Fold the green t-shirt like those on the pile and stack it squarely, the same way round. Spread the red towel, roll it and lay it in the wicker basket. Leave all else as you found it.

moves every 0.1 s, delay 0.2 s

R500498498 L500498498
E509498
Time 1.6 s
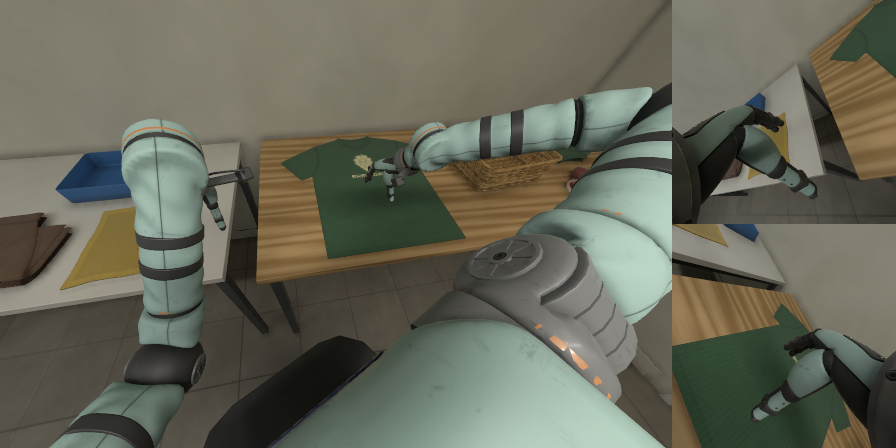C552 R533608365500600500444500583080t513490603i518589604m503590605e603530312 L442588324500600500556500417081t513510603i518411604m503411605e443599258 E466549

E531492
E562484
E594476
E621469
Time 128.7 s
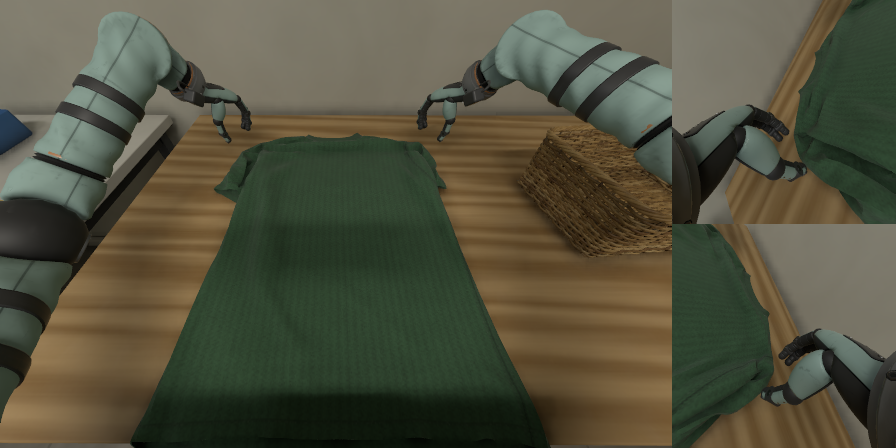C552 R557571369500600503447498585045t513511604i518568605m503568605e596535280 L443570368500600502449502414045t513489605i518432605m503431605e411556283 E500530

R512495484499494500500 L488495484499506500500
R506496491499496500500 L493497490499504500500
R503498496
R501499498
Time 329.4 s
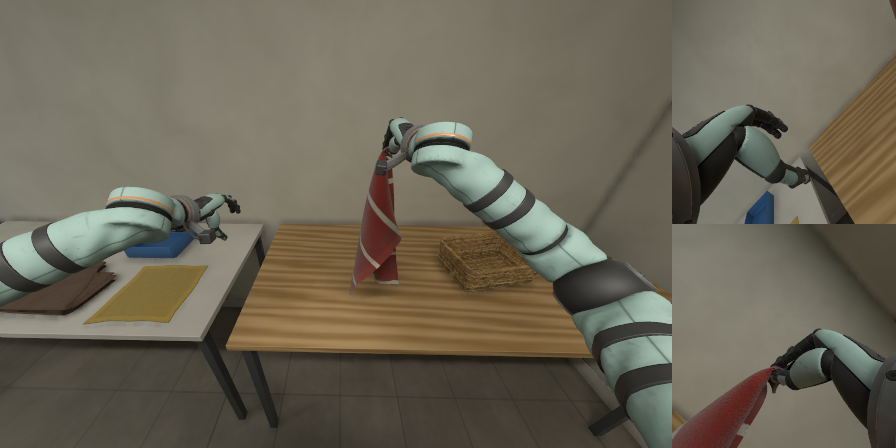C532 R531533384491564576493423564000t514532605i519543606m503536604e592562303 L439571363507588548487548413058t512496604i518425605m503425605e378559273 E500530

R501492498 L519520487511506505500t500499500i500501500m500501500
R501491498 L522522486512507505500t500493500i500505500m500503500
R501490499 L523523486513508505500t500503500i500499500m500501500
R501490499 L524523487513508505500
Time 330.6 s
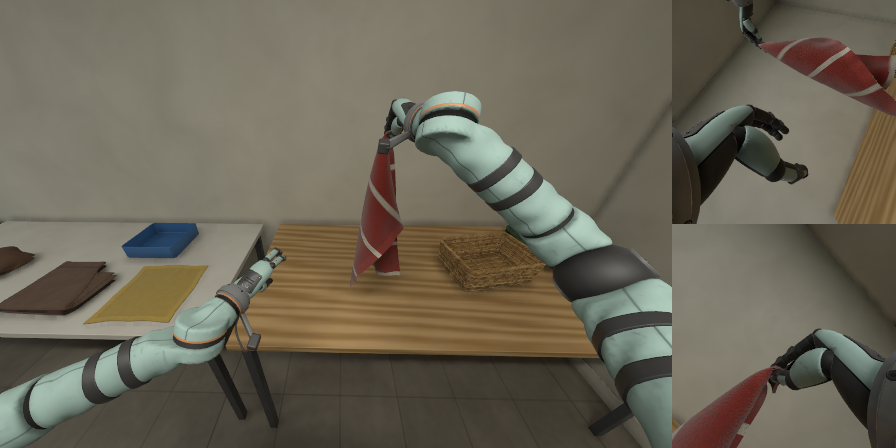C532 R531524384491564576493423564000t514532605i519543606m503536604e589557304 L466599351512555583453577456050t513492604i518429605m504429605e385596267 E500530

R501493498 L520517497512503509500
R501494498 L517514497511500511500
R501495499 L516512498511499512500
R501495499 L516512499510499512500e513507507
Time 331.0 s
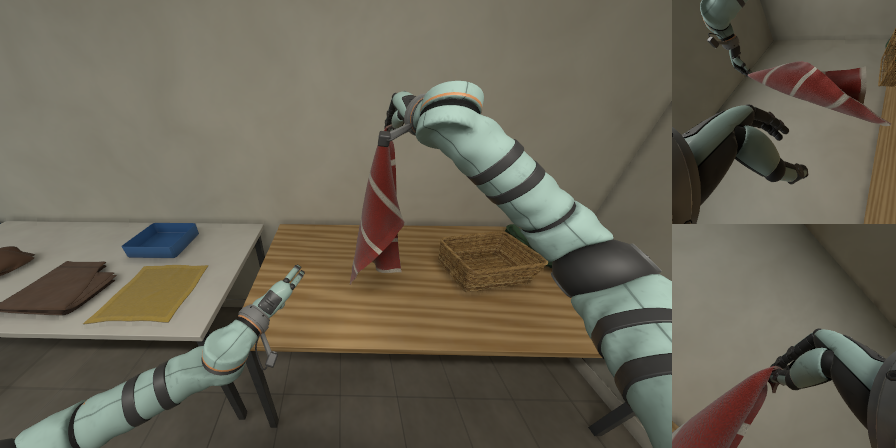C532 R531522384491564576493423564000t514532605i519543606m503536604e589555305 L475607350514540591442578475050t513492604i518429605m504429605e393608265 E500530

R500495498 L515512500510498512500e513506508
R500494498 L515512500510498512500
R500494498 L516512499510498511500
R500494498 L516511499510498511500
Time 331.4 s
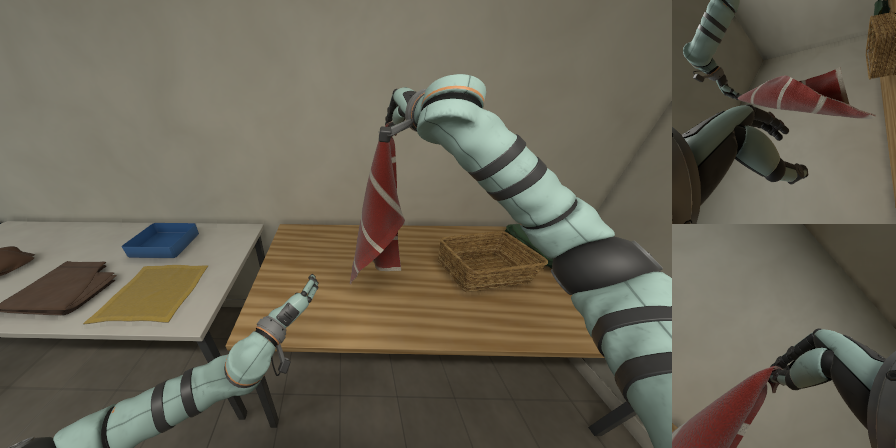C532 R531520384491564576493423564000t514532605i519543606m503536604e588554305 L482613351506526596429569486050t513492604i518429605m504429605e399613267 E500530

R500495498 L516512499510499512500
R500495498 L515512500510499512500
R500495499 L515512501510498512500
R500495499 L516512501510498512500
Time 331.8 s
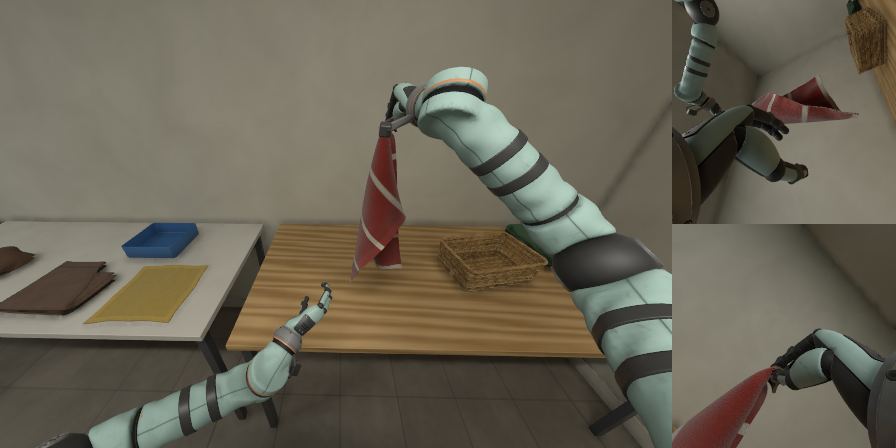C532 R531518384491564576493423564000t514532605i519543606m503536604e588553305 L489619351500511599418557494050t513492604i518429605m504429605e405616269 E500530

R500495498 L515512501510499511500
R500494498 L515512501510499511500
R500494498 L516511501510498512500
R500495498 L516511502510498512500
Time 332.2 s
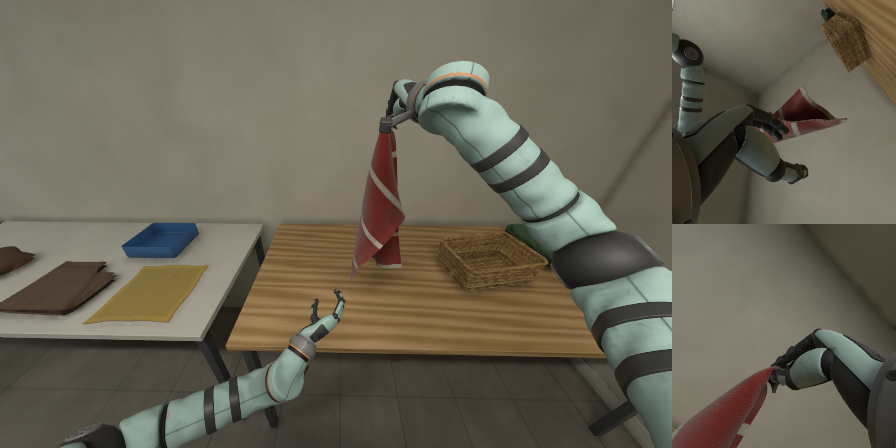C532 R531517384491564576493423564000t514532605i519543606m503536604e587552305 L495624352497495600409542499050t513492604i518429605m504429605e412618272 E500530

R500495498 L515512503510498512500
R500495498 L515512503510499512500
R500495498 L515511504510499511500
R500495499 L514510504510498511500
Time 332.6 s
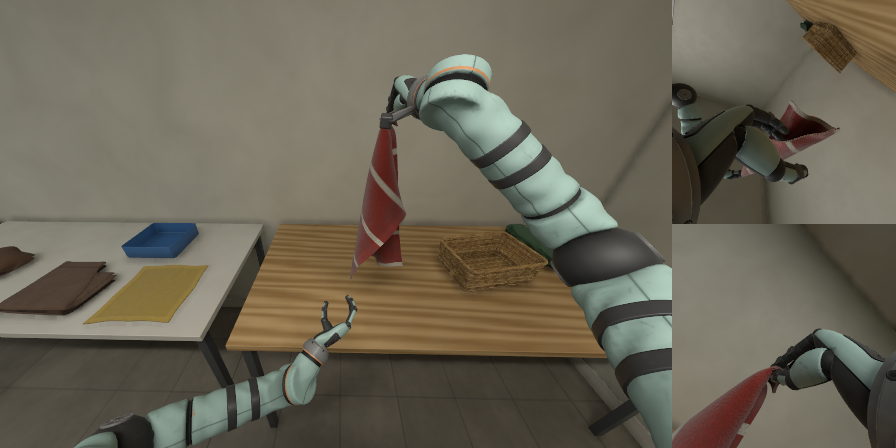C532 R531515384491564576493423564000t514532605i519543606m503536604e587551305 L503629353496478597403524502050t513492604i518429605m504429605e421619276 E500530

R500496499 L513510503508498511500
R499496498 L512508503507499509500
L508505502505499506500
R499497498 L504503501503499504500
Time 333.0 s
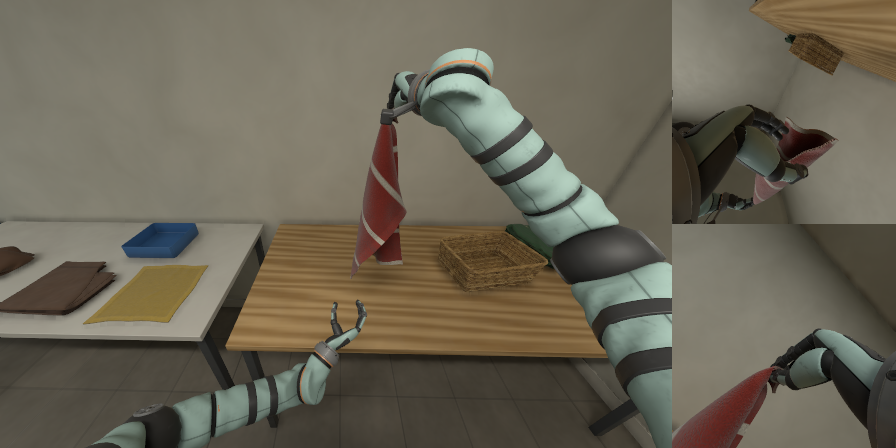C532 R531514384491564576493423564000t514532605i519543606m503536604e586550305 L509634355499463593400507502050t513492604i518429605m504429605e429619279 E500530

L502500500
hold
hold
hold
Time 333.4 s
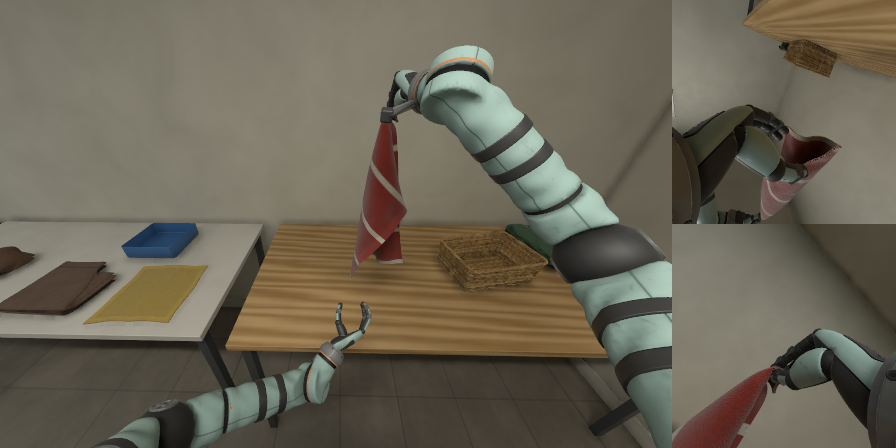C532 R531513384491564576493423564000t514532605i519543606m503536604e586550305 L512636356501458591400500501050t513492604i518429605m504429605e433619280 E500530

hold
R499498498 L498499499
R498498498
hold
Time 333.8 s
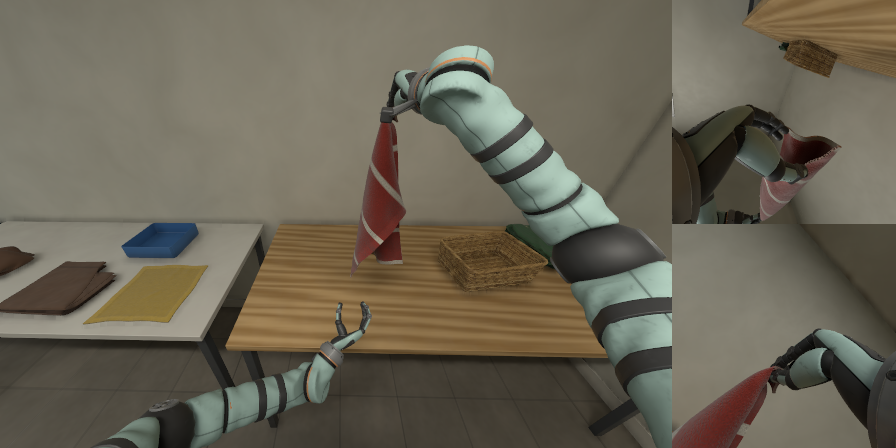C532 R531513384491564576493423564000t514532605i519543606m503536604e586550305 L512636356501458591400500501050t513492604i518429605m504429605e433618280 E500530

L499498499
hold
hold
hold
hold
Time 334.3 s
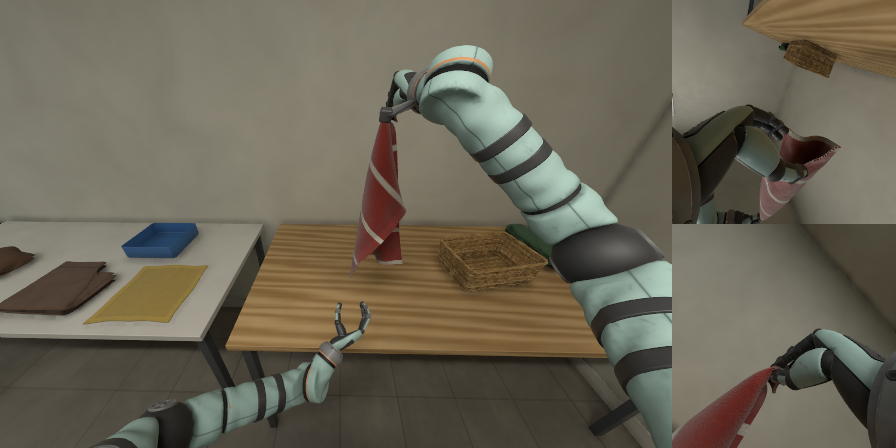C532 R531513384491564576493423564000t514532605i519543606m503536604e586549305 L511636356501458591400500501050t513492604i518429605m504429605e433618280 E500530

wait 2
L499498502
L500498506
L501498512
L501497517
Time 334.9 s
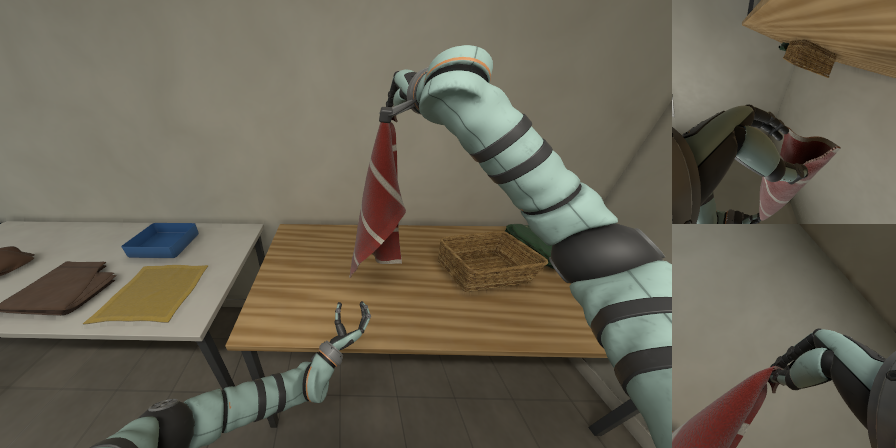C532 R531513384491564576493423564000t514532605i519543606m503536604e586549305 L511636357501458591400500501050t513492604i518429605m504429605e433618280 E500530

L501496521
L501496524
L501494526
L500493526
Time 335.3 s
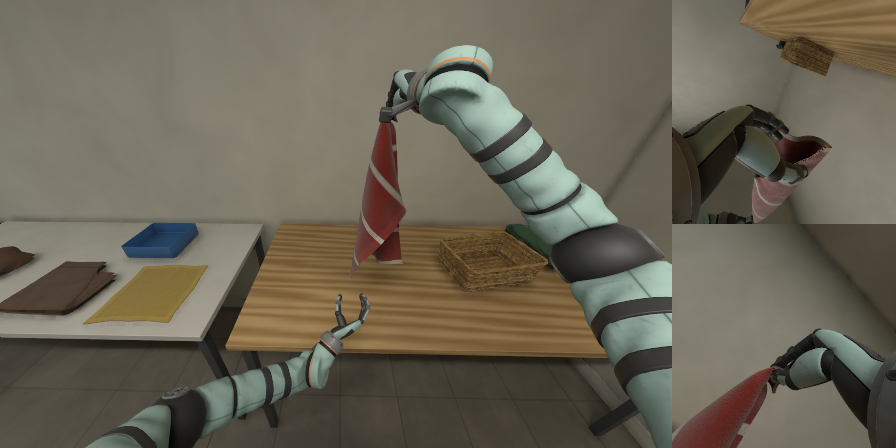C532 R531513384491564576493423564000t514532605i519543606m503536604e586549305 L512636365501458591400500501050t513492604i518429605m504429605e438615284 E500530

L500491525500500500500
L500489523
L500487520
L500488517
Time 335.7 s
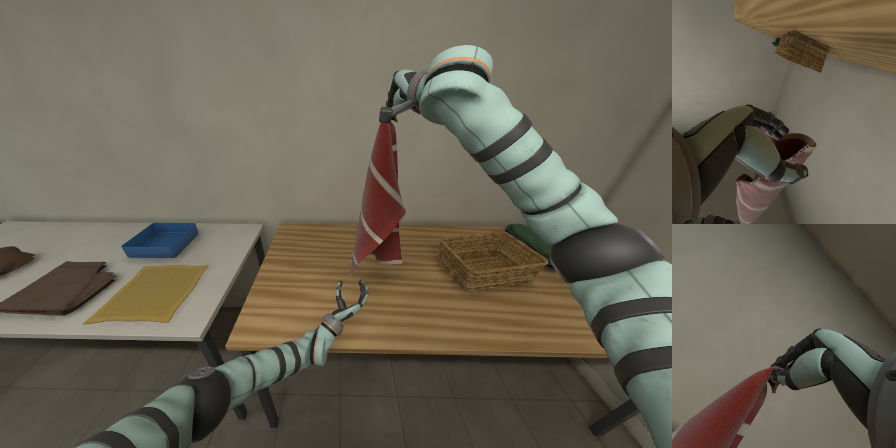C532 R531513384491564576493423564000t514532605i519543606m503536604e586549305 L512633377501458591400500501050t513492604i518429605m504429605e448610289 E500530

L500490511
L499493505
L498496501
hold
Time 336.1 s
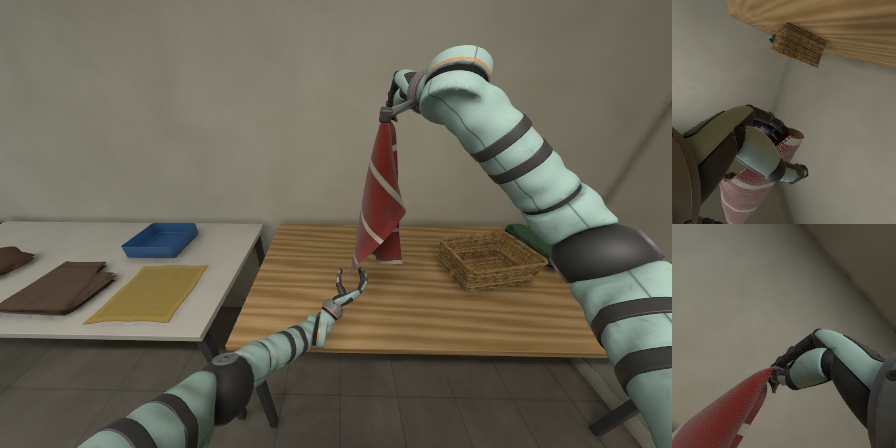C532 R531513384491564576493423564000t514532605i519543606m503536604e586549305 L512629385501458591400500501050t513492604i518429605m504429605e456605292 E500530

L499497498
hold
Lt500497500i500503500m500503500
Lt500494500i500505500m500505500
Lm500505500
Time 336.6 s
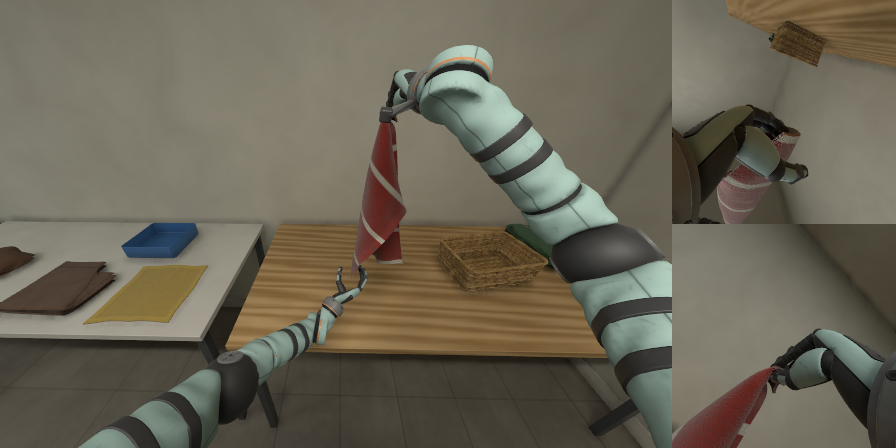C532 R531513384491564576493423564000t514532605i519543606m503536604e586549305 L512629386501458591400500501050t513491604i518429605m504429605e458604292 E500530

Lt500495500i500505500m500505500
Lt500496500i500505500m500505500
Lt500496500i500505500m500505500
Lt500496500i500506500m500505500
